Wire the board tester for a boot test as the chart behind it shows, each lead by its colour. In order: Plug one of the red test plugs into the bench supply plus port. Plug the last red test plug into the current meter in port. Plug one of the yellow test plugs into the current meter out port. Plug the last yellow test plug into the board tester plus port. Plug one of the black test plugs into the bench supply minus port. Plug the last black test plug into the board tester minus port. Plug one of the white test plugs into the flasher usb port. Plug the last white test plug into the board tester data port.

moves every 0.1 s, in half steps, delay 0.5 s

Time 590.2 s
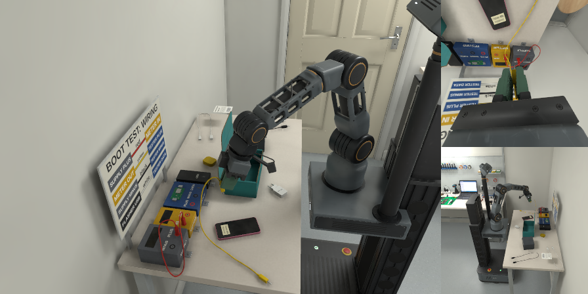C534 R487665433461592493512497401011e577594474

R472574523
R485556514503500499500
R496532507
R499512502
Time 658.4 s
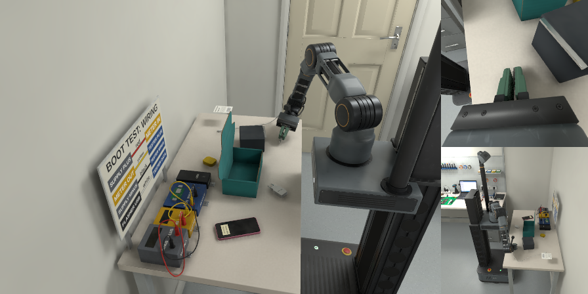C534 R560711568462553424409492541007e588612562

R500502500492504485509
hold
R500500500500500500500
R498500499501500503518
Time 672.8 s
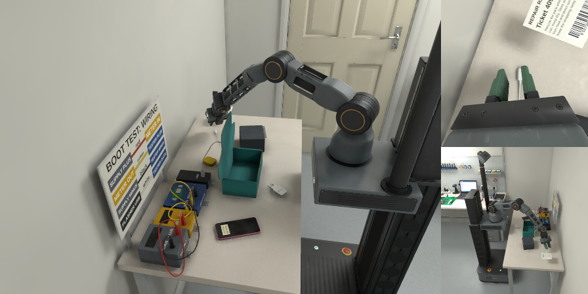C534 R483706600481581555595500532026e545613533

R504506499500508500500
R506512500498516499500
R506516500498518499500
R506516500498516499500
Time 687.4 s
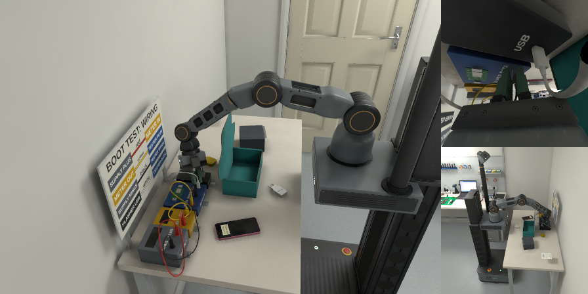C534 R466706489514590459593503537011e530616499

hold
R500500500500500500500
hold
hold
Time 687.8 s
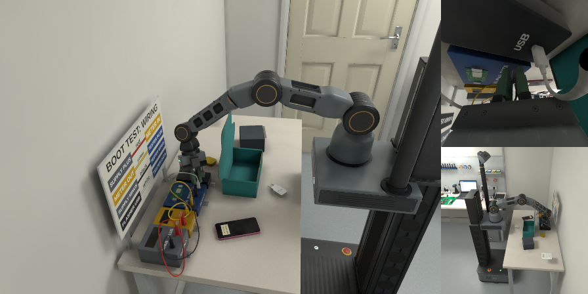C534 R466706489514591461593502537011e530615499

hold
R500500500500500500515
hold
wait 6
R498474508498500499500
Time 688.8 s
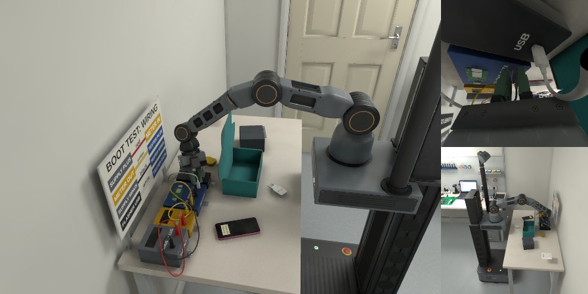C534 R466706489514591461593502537019e530615499

R497448518
R499428525
R502418526500500500540
R508410521500500500540
R512410516500500500540
R513422512500500500540
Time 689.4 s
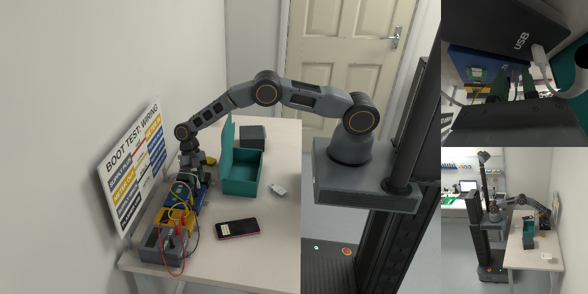C534 R466704490514591461593502537026e531614499

R512438510500500500540
R507466504500498500540
R502488501500498500535
hold
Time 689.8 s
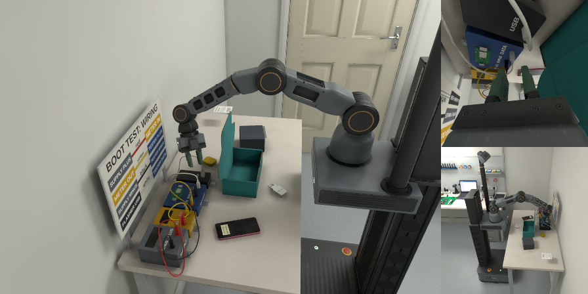C534 R467684495514591460593502537036e536601501

hold
R500502500
hold
hold
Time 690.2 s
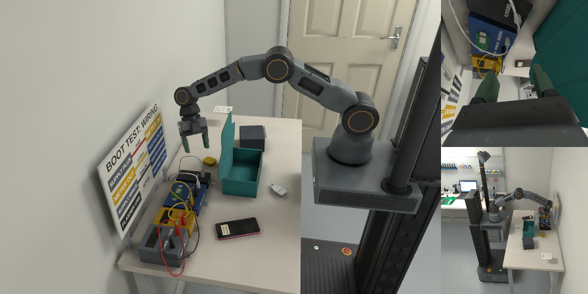C534 R469673497514591461593502538072e539596501

hold
hold
hold
hold
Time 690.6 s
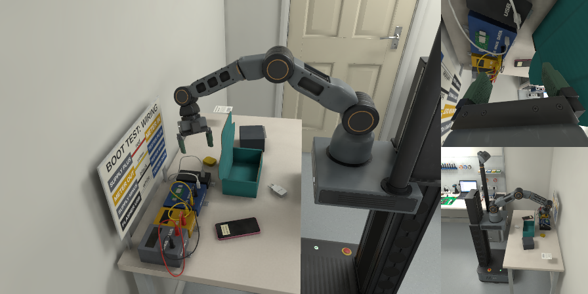C534 R469673497514591460593502538094e539596501

hold
hold
hold
hold
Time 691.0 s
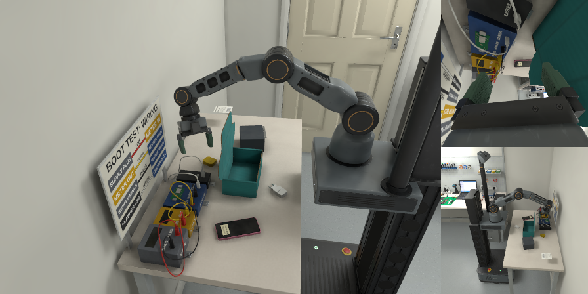C534 R468674497514591460593502538094e539596501

hold
hold
hold
hold
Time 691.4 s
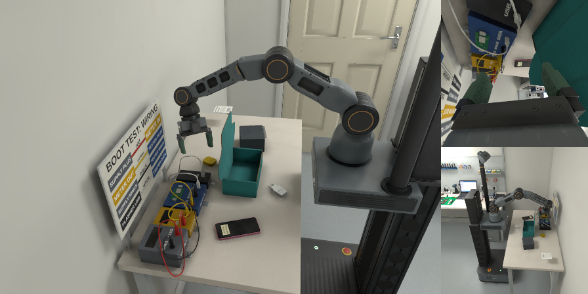C534 R468674497514591460593502538094e539596501

done
